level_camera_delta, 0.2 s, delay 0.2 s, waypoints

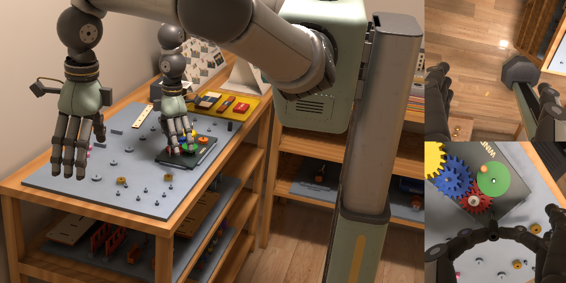R -80 717 1498, 1 100 -3, 52 -3 -85, 10, tips 0 -17 128, 23 79 144, 0 11 130, -23 84 143. L -209 480 930, 0 100 0, 21 0 98, 126, tips 0 76 145, 23 -74 147, 0 -74 147, -23 -74 147. Base. Camera 806, 3 43 90, 100 -6 0

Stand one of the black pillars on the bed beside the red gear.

R500505499500499500490t500504498i500500500m500492497r500506496 L500500500500500500500 B500500500
